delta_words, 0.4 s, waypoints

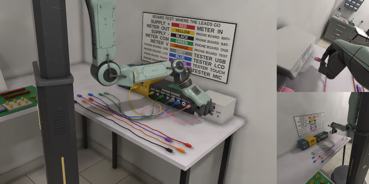R 318 581 1170, 16 97 20, 72 3 -69, 0, tips 22 44 129, 26 63 131, 8 53 81, -13 50 72. Base. Camera 643, 1 38 93, 100 -3 0

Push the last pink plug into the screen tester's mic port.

R right 37 down 20 near 33 cw 7 tipright 2t501504498i501496498m500500500r500500500 B500500500
